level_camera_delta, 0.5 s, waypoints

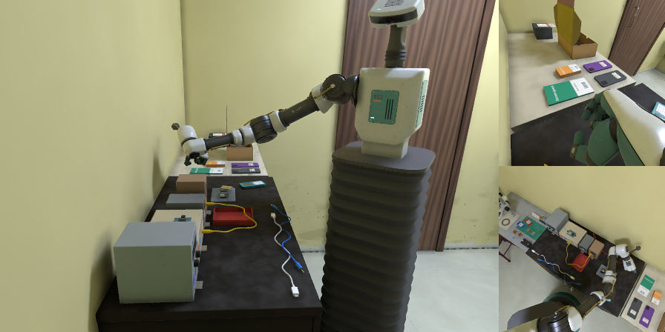R -253 448 1460, -35 88 32, 67 0 74, 10, tips 17 29 107, 17 65 108, 7 43 74, -10 41 66, -21 39 60. Base. Camera 538, 0 30 96, 100 -1 0

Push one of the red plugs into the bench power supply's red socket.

R501499499500500500501t500499499i500500500m500500500r500500499l500500500 B494490509
